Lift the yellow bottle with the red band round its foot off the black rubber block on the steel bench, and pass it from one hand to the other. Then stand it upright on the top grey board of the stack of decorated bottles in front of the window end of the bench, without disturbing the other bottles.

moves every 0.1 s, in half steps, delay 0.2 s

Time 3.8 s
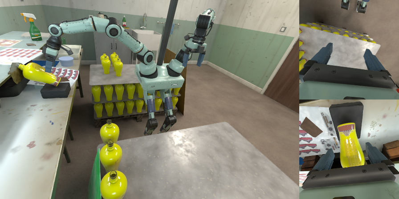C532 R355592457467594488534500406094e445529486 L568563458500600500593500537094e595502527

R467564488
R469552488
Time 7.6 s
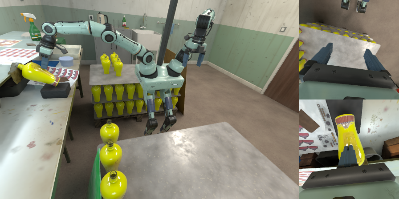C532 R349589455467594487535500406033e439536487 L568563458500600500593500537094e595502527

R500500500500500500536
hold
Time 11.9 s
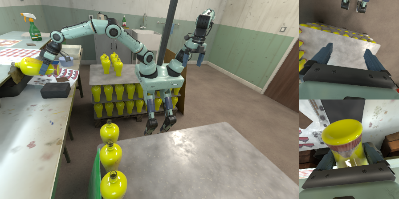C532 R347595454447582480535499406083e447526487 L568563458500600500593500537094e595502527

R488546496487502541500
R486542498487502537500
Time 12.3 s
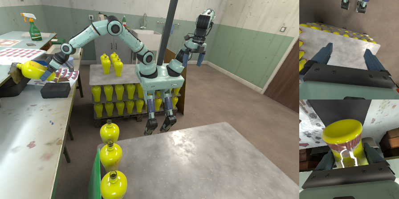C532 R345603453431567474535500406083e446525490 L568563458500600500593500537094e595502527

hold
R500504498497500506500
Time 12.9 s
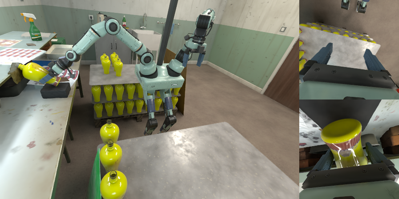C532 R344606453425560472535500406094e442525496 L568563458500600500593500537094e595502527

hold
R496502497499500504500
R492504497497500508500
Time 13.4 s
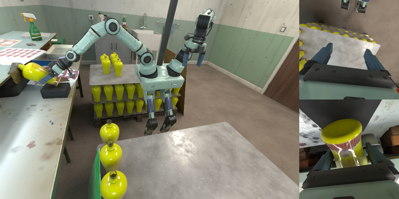C532 R344606453424559472535500406094e441526496 L568563458500600500593500537094e595502527

R485508494494500515500
R489506494494500513500
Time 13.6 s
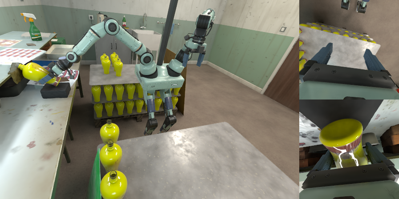C532 R343607453422556471535500406094e440527497 L568563458500600500593500537094e595502527

hold
hold
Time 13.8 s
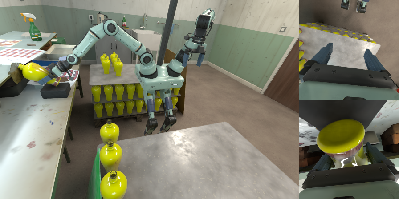C532 R342607452420552470535500406094e438528498 L568563458500600500593500537094e595502527

R498500498
R498500500500500500460
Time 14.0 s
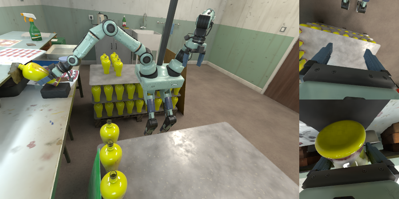C532 R341607452419550470535500406094e438529498 L568563458500600500593500537094e595502527

R498500500500500500460
R500500500500500500460
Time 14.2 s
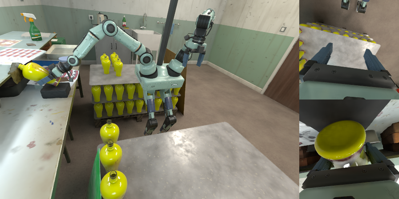C532 R341607452419550470535500406094e438529498 L568563458500600500593500537094e595502527

R500500500500500500490
R500498500500500500490
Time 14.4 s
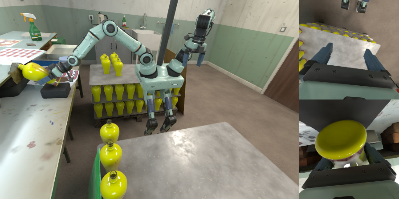C532 R341607452419550470535500406086e438529498 L568563458500600500593500537094e595502527

R502494500500500500490
R502484500
R504466501
R506444503
R510424503
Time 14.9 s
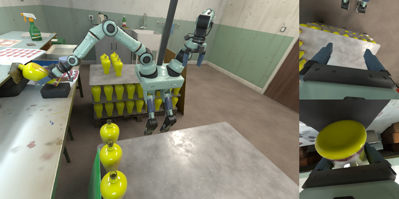C532 R341607452419551470535500406086e438528498 L568563458500600500593500537094e595502527

R512412504
R512416504
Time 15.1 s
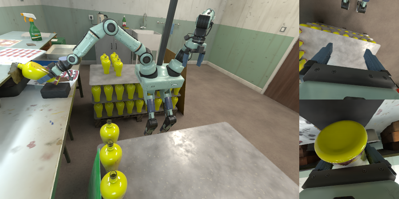C532 R342603452419551470534500406086e441525498 L568563458500600500593500537094e595502527

R510434503500500502500
R506458503
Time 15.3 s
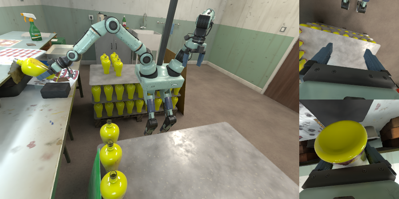C532 R343597452419551470535500406086e444521498 L568563458500600500593500537094e595502527

hold
hold
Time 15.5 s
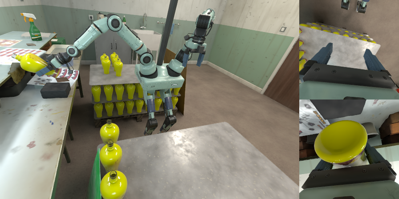C532 R343592453419551470535500406086e446519498 L568563458500600500593500537094e595502527

hold
hold
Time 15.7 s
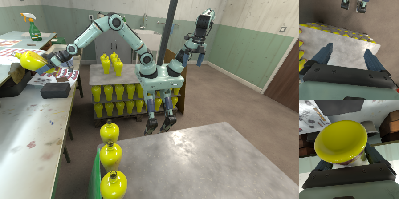C532 R343590453419551470535500406086e447519498 L568563458500600500593500537094e595502527

hold
R513496490497496504500
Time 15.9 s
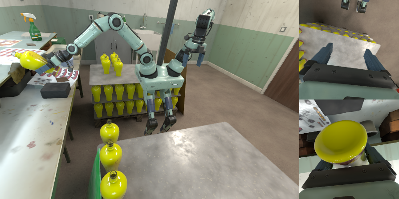C532 R343590453419550470535500406086e447519498 L568563458500600500593500537094e595502527

R529494478495492505500e500490518
R558492455489484509500
R585488435482478514500
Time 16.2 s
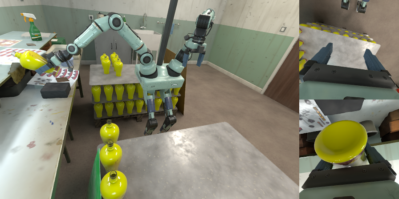C532 R344590452419550469535500406086e447518499 L568563458500600500593500537094e595502527

R612488416478470515500
R627486408476466517500
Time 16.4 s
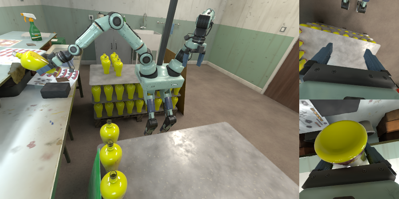C532 R348590449419547465539498408086e447517501 L568563458500600500593500537094e595502527

R636486405474464517500
R639488407472464516500
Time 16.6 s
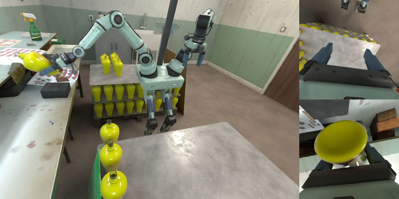C532 R356589443420542457546495411086e449515503 L568563458500600500593500537094e595502527

R643488412472466516500
R646488416472466516500
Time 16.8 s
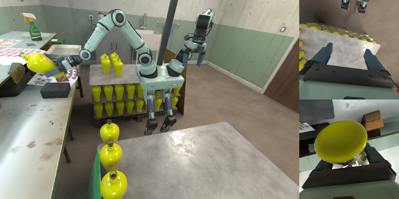C532 R366588436423535447554491416086e451514502 L568563458500600500593500537094e595502527

R649488423472466516500e499506490
R651490429474464515500e491512491
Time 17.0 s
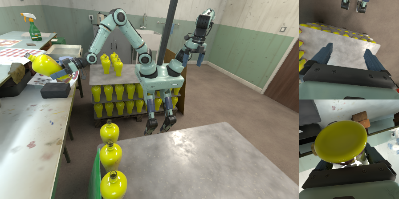C532 R377587429427527438562488422086e452513501 L568563458500600500593500537094e595502527

R652492433474464515500
R653492438474464515500
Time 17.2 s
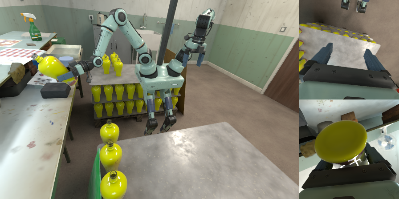C532 R388586423432519429569485429086e451514501 L568563458500600500593500537094e595502527

R655492442474466513500
R658494448474466513500
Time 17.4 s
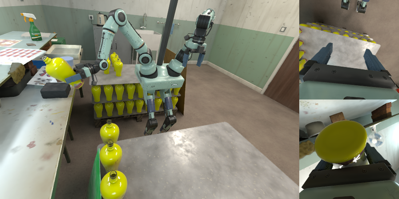C532 R400586418438512422576484437086e450515500 L568563458500600500593500537094e595502527

R659494454474466513500
R661494459474464513500e466552467
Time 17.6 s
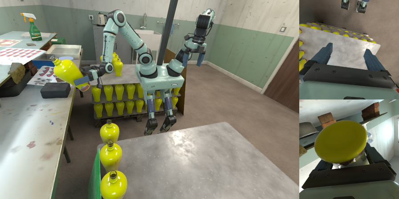C532 R412586413445504416582482445086e448518498 L568563458500600500593500537094e595502527

R662496465476464511500e466558465
R663496471476464511500
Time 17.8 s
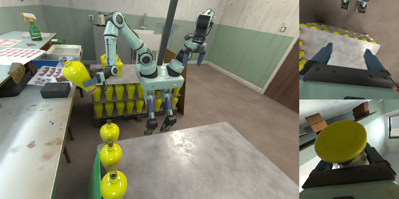C532 R424585410453497412587482454086e446521495 L568563458500600500593500537094e595502527

R664498477477464509500 L500498498
R666498482479464509500 L499494494
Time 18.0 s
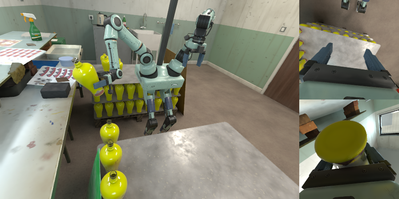C532 R436585407462490408592482464086e443526492 L568563458500600500593500537094e595502527

R665500487479464509500 L496488487498500502500
R666502494481464510500 L492482481496500503500
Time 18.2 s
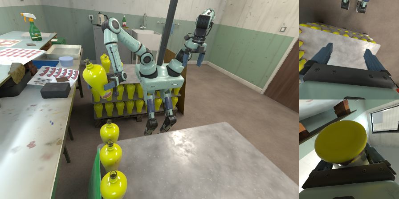C532 R448585405471483406595483474086e442531488 L568563457500600500593500537094e595502527

R667502500481464510500e504574436 L488474472494500503500
R667504506481464510500e511574435 L485468464491500505500
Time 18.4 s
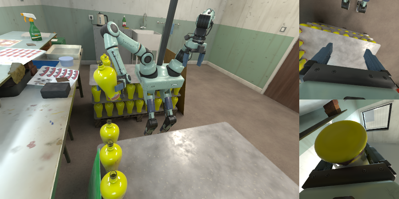C532 R461585404480477405597484484086e441536484 L568562456500600500593500537094e595502527

R666504510483464510500e517572436 L480464453491500505500
R665506516483464510500 L477462447491500507500
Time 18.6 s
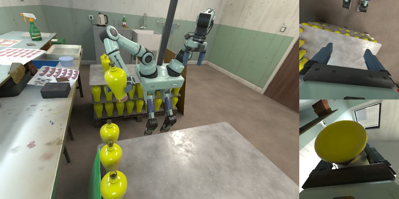C532 R474585404490472404599486494086e442542479 L567560454499600498593502537094e594503525

R665506522484464512500 L476462440489498507500
R666506526484464512500 L474468438489498507500
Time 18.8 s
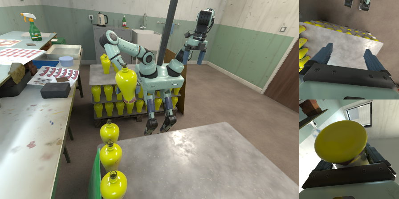C532 R486586405500467405599488504086e443547474 L566557451497600495593504537094e593504523

R663508532484464512500 L474474438489500507500
R663508536484464512500 L475480442489500507500
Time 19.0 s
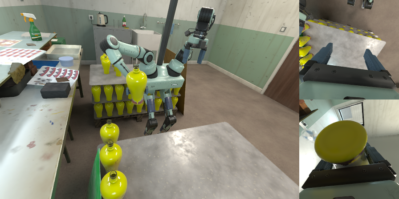C532 R499587406509463407599492513086e447552468 L564554446496600493593507537094e591505520

R662510542484464512500 L479486449491500505500
R661512546486464512500 L484492455493500505500
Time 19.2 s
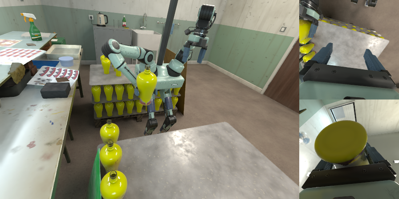C532 R511587409519460410597496523086e451556463 L562552442494599490592509537094e589506517

R661512551486464514500e571552451 L488496468496500503500
R656512553486464514500e572546455 L493498477
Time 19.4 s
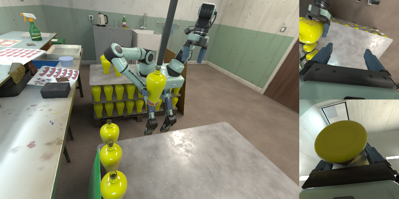C532 R523588412529457414595500532086e456560459 L560551438492599488592512537094e587508514

R644512553488468515500e572540461 L496498487
R628510551488470513500e569530467
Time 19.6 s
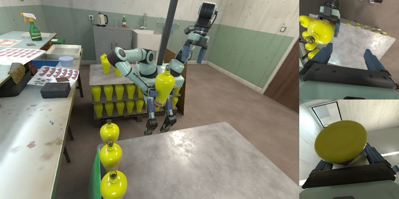C532 R536589415538455419591505540086e462564455 L559551435491599487592513537094e586509512

R599508541493478509500e558520475 L498500498498500500500
R570506531495484507500
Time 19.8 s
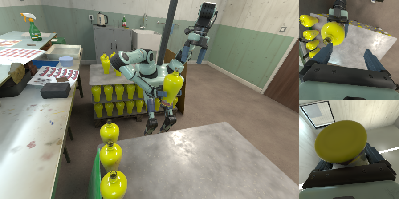C532 R547590419547454424587510548086e467567452 L559550434491599487592513537094e586509512

R540502517
hold
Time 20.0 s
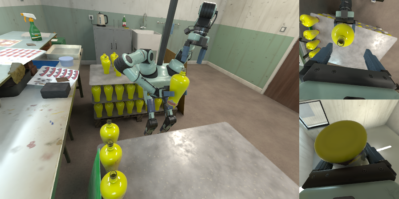C532 R555591423552453429584513553086e471568451 L559551434491599486592513537094e586509512

R508500503500498500500
hold
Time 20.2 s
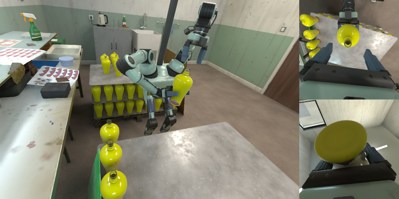C532 R558591424554454430582514555086e472568450 L558551434491599486592513537094e586509512

hold
hold
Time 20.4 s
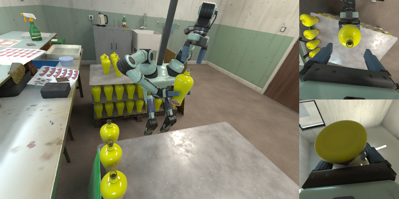C532 R558591424555454430582515555086e473569450 L558551434491599486592513537094e586509512

L500510500500500502484
L500524500500500502475
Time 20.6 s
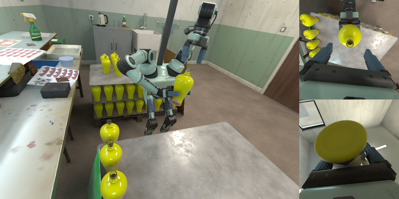C532 R558592424555454430582514555086e473569450 L558551434491599486592513537094e586509512

L498544498
L496558497500498502490
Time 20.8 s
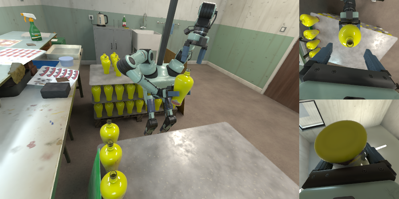C532 R558592424555454430582514555086e473569450 L558551434491599486592514536071e586509512

L497562496
L497560496500498502491
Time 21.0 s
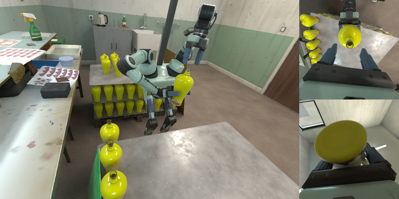C532 R558592424555454430582514555086e473569450 L558554434490599486592514536059e587509512

L496548497
L496534497
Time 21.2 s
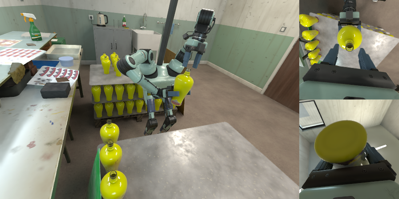C532 R558592424555454430582514555086e473569450 L558559433490598486592515537050e588509512

L498520500
hold
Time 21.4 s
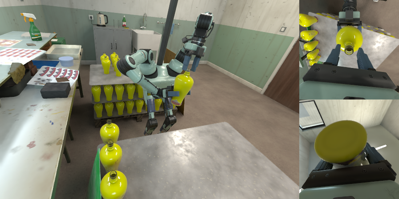C532 R558592424555454430582514555086e473569450 L558563433490598485592515537050e588509512

hold
L500500500500500500460
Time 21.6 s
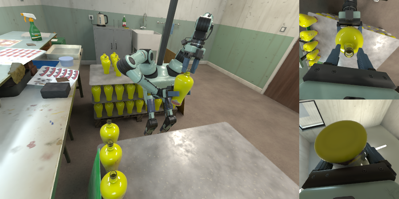C532 R558592424555454430582514555086e473569450 L557565433490598485592515537050e588509512

L500500500500500500460
L500500500500500500461
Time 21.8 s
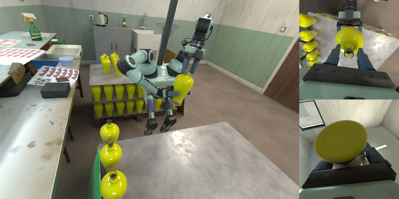C532 R558592424555454430582514555086e473569450 L558565433490598485592515537050e588509512

L500500500
hold
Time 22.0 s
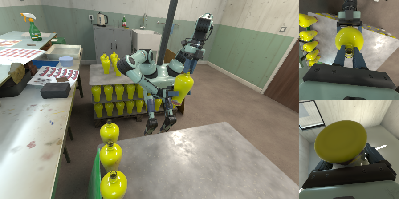C532 R558592424555454430582514555086e473569450 L557565433490598485592515537025e588509512

hold
R500498500500500500510
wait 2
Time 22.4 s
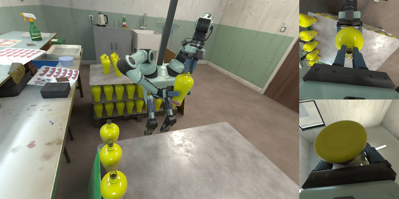C532 R558592424555454430582514555086e473569450 L557565433490598485592515537025e588509512

hold
R495506505
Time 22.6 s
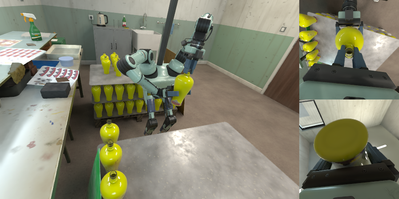C532 R558591424555454430582514555094e473568450 L558565433490598486592515537025e588509512

R488512515
R476522529 L505496495
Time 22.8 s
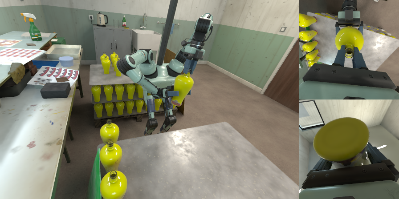C532 R558591424555454430582514555094e473568450 L558565433490598486592515537025e588509512

R464532546e466546512 L512496483
R454538555e454554516 L531502466
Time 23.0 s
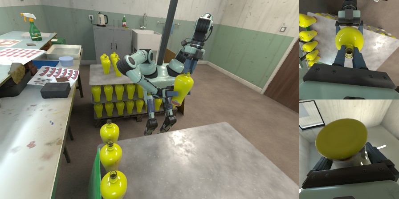C532 R557593426555454430582514555094e472569450 L558565433490598486592515537025e588509512

R452538556e445564523 L556510445500500498500
R459532551e448556523 L582520432503500496500
